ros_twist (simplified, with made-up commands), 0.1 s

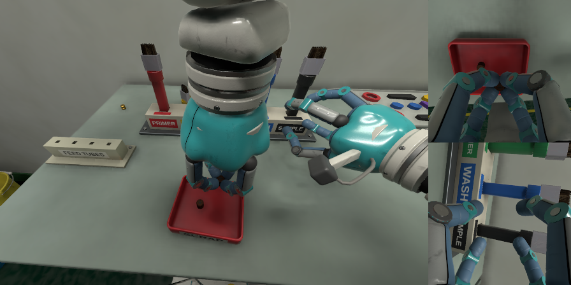R 401 -81 108, 78 56 -27, 56 -45 70, 49, tips 0 -31 123, 31 0 123, 0 31 123, -31 0 123. L 268 33 81, 1 1 -100, 75 -67 0, 7, tips 0 10 121, 10 0 122, 0 -11 123, -11 0 122. Base. Head 12 46. Camera 155 17 269, 68 15 -72, 22 -98 0

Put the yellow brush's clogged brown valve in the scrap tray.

right_twist: {linear: {x: 0.001, y: -0.005, z: 0.001}, angular: {x: 0.00, y: 0.00, z: 0.00}}
right_gripper: {position: 0.049}
right_thumb: {thumb_x: 0.000, thumb_y: 0.000, thumb_z: 0.000}
right_index: {index_x: 0.000, index_y: 0.000, index_z: 0.000}
right_middle: {middle_x: 0.000, middle_y: 0.000, middle_z: 0.000}
right_ring: {ring_x: 0.000, ring_y: 0.000, ring_z: 0.000}
left_twist: {linear: {x: -0.006, y: -0.001, z: -0.077}, angular: {x: 0.01, y: 0.00, z: -0.03}}
left_gripper: {position: 0.000}
left_thumb: {thumb_x: 0.000, thumb_y: 0.000, thumb_z: 0.000}
left_index: {index_x: 0.000, index_y: 0.000, index_z: 0.000}
left_middle: {middle_x: 0.000, middle_y: 0.000, middle_z: 0.000}
left_ring: {ring_x: 0.000, ring_y: 0.000, ring_z: 0.000}
cmd_vel: {linear: {x: 0.000, y: 0.000}, angular: {z: 0.00}}
head: {pan: 0.00, tilt: 0.00}
